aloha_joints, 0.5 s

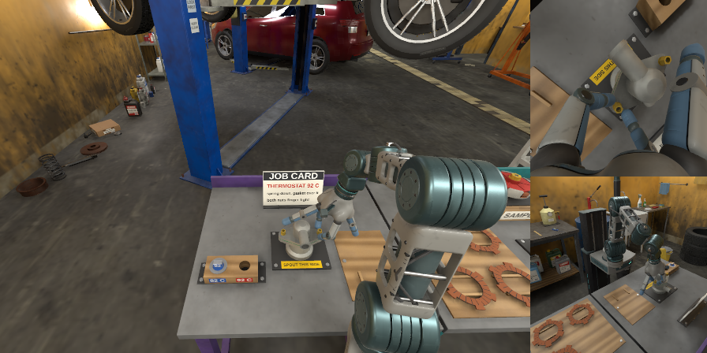R joints 30 -19 5 120 -29 56 12, 507 -35 964, -1 28 -96, 100 1 -1, 22, tips 0 -20 157, 121 0 141, 0 20 157, -120 0 141. Torso joints 572. Base. Camera 26 160 1557, 79 -3 -61, -4 -100 0
[0.530, -0.333, 0.079, 2.093, -0.505, 0.977, 0.212, 0.13, 0.000, -0.020, 0.157, 0.121, 0.000, 0.141, 0.000, 0.020, 0.157, -0.120, 0.000, 0.141, 0.572, 0.000, 0.000, 0.000]

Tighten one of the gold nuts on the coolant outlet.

[0.526, -0.358, 0.462, 1.638, -0.867, 1.363, -0.347, 0.07, 0.000, -0.016, 0.157, 0.123, 0.000, 0.139, 0.000, 0.014, 0.157, -0.124, 0.000, 0.138, 0.572, 0.000, 0.000, 0.000]
